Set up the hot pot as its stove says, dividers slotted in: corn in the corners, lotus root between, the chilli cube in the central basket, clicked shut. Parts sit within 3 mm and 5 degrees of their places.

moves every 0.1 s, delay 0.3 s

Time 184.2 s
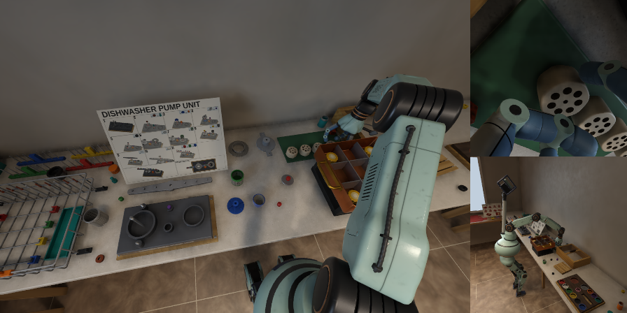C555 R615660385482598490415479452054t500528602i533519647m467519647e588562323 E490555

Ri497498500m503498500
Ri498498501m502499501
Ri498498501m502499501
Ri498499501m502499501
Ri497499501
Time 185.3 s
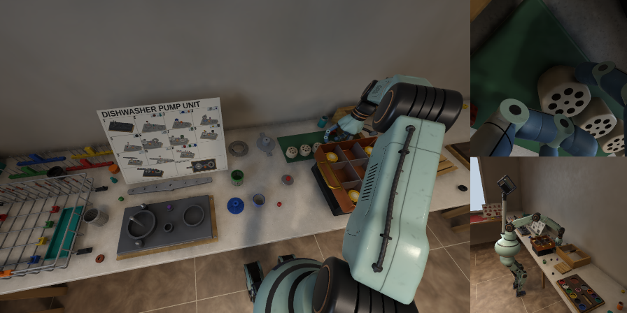C555 R616660385482598490415479452049t500528602i530517649m470517649e588562323 E490555

Rm503499501
R500499500
R500490500
R500478500
R500464500
R500455500
R501449497
R503448493500502500500
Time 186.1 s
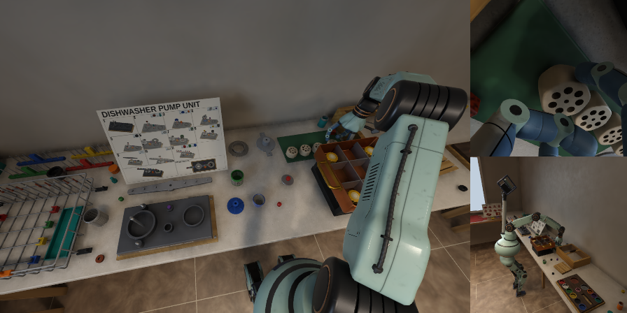C555 R616656385482598490415479452049t500528602i530517650m470517651e587560322 E490555

R507448486500506500500
R510453478499510500500
R513463467499518500500
R516474460500525500500
R518487456500531501500
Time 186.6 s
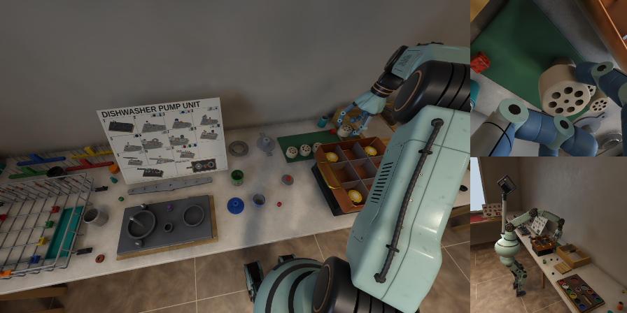C555 R617629381482598491413480456049t500528602i530517650m470517651e585546315 E490555

R518499455499534501500
R519505455499536500500
R518505455499535499500
R518505454499532500500
R518506456499528500500
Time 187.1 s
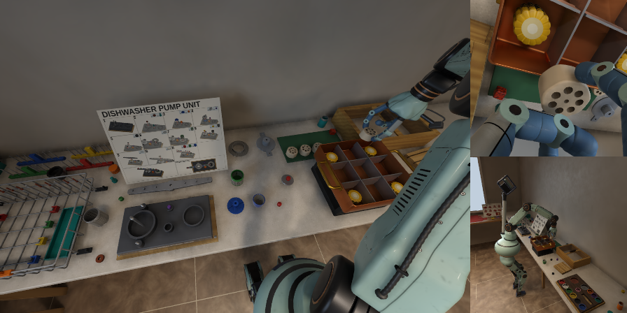C555 R626617360479598501402479502049t500528602i530517650m470517651e584529298 E490555

R514505466499519500500
R509503476499510500500
R504501488
R502500497500501499500
hold
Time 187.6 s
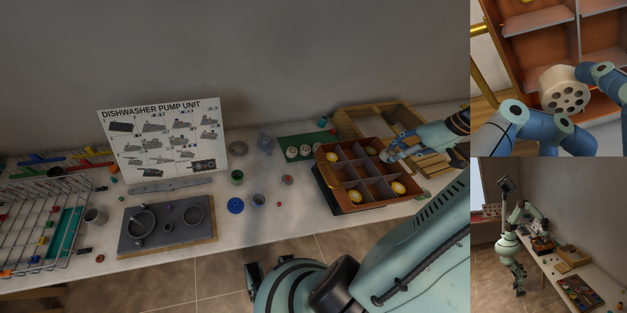C555 R635620337482598512418479553049t500528602i530517650m470517651e583520285 E490555

hold
R500507501
R501514502i498500500m502500500
R501519502
R501521501
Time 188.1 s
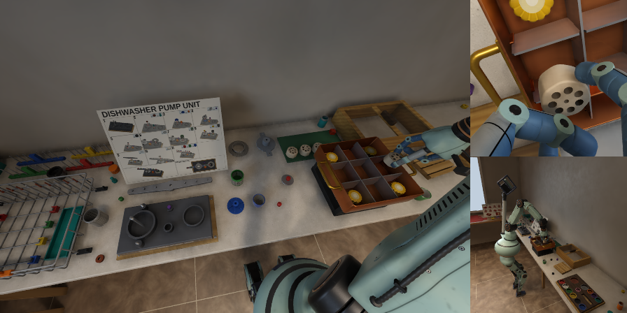C555 R636621334483598512420479556049t500528602i530517650m470517651e583520283 E490555

R500520500
R500518500
R500514500
R500509500
R500505499
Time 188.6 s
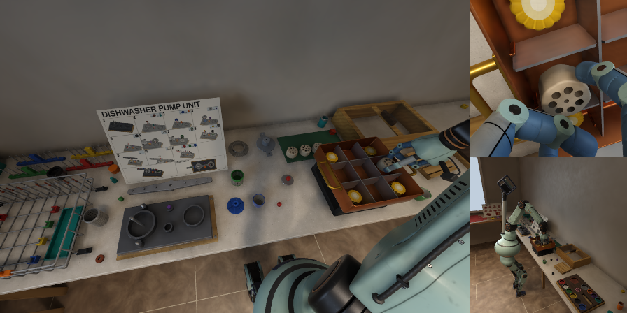C555 R637630335483598512420479556049t500528602i530517650m470517651e587523286 E490555

hold
R500500500
hold
Ri502501500m498501500
hold
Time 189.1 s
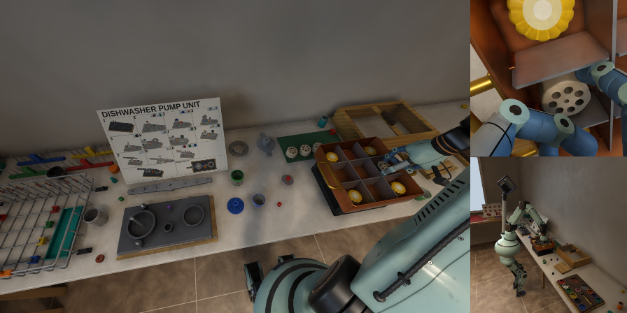C555 R637635335483598512420480556049t500528602i530517650m470517651e588524287 E490555

hold
Ri502501500m498501500
Ri502501500m498501500
Ri502501500m498501500
Ri502501500m498501500
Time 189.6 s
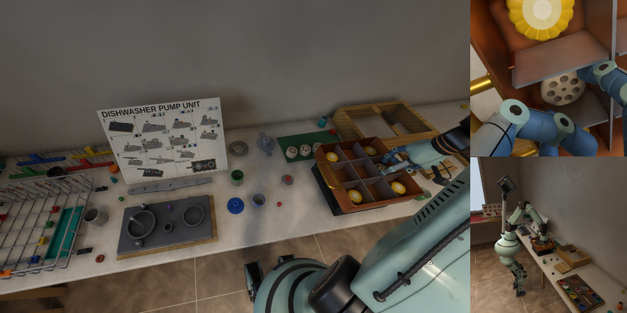C555 R637635335483598512420480556052t500528602i532519650m468518651e588524287 E490555

Ri502501500m498501500
Ri502501500m497501500
Ri502501500
Ri502501500
Ri502501500m497500500
Ri502501500
Ri501501500m499500500
hold
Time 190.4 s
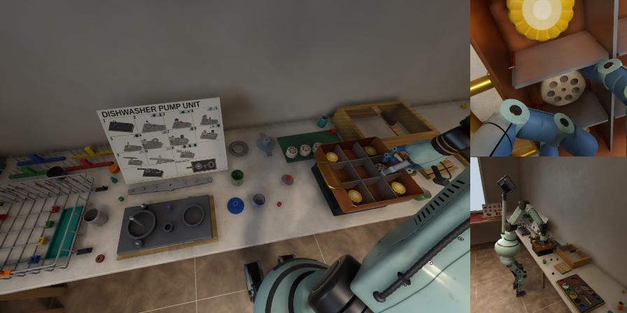C555 R637635335483598512420480556056t500528602i535520650m466520651e588524287 E490555

Rt500500501
hold
hold
Rt500499500
hold
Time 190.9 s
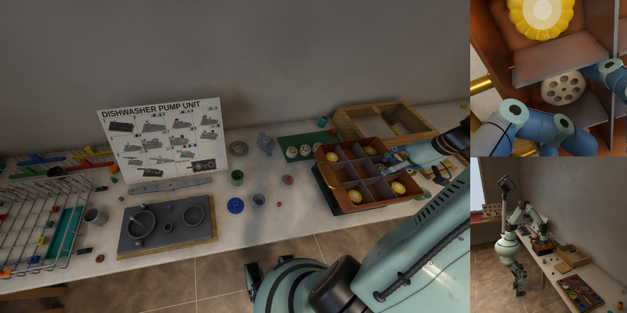C555 R637635335483598512420480556057t500528602i536521650m466520651e588524287 E490555

Rt500500499
Rt500501500
Rt500501500
hold
Rt500499500
hold
R500498500i502502499
R500490500t500501500
R500480501t500501500i502502499
R497470503500502500500i500500499
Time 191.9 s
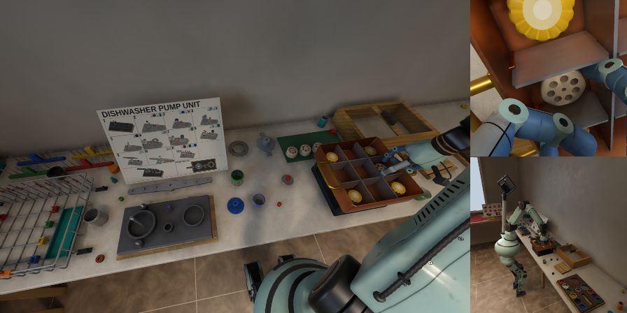C555 R637635335483598512420479556057t500528602i536521650m466520651e588524287 E490555

R493464506500506500500i498498499
R485470514500517501500
R478480522499528501500t500500499i497498499
R477490524499533500500
R479496521500534500500t500499500i498499499
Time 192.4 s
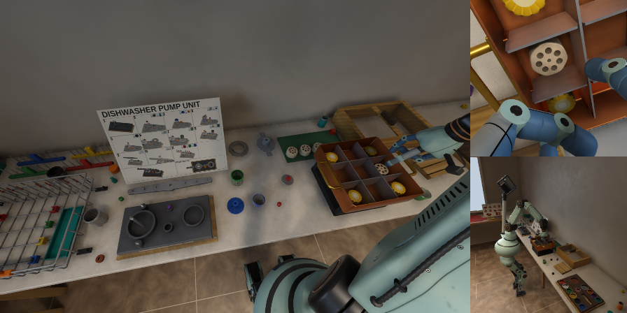C555 R634621337485598514424480562058t500529602i537521648m465520651e583520284 E490555

R481498518500535500500t500500501i498499499
R482498517500535500500t500500501
R483499516500535500500
R484499516500535500500t500500499
R485499515500535500500
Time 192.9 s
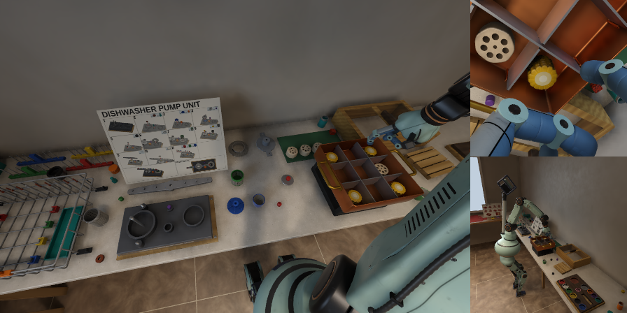C555 R623617349495598520476480595055t500528602i533519647m465520651e572516282 E490555

R485499515500535500500
R485498515500535500500t500500501
R485498516500535500500
R485499516500535500500
R484499516500535500500
